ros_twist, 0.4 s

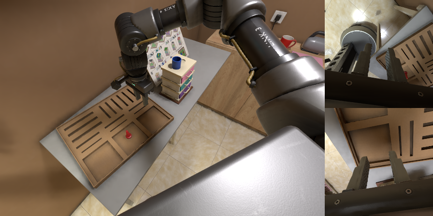R 524 -123 167, 0 0 -100, 92 39 0, 36. L 399 384 347, 0 0 -100, 87 -50 0, 26. Base. Camera 118 -32 641, 55 -26 -79, -42 -91 0

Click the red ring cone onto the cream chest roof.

right_twist: {linear: {x: -0.090, y: 0.174, z: -0.085}, angular: {x: -0.01, y: 0.00, z: -0.08}}
right_gripper: {position: 0.036}
left_twist: {linear: {x: 0.000, y: 0.000, z: 0.000}, angular: {x: 0.00, y: 0.00, z: 0.00}}
left_gripper: {position: 0.026}
cmd_vel: {linear: {x: 0.000, y: 0.000}, angular: {z: 0.000}}
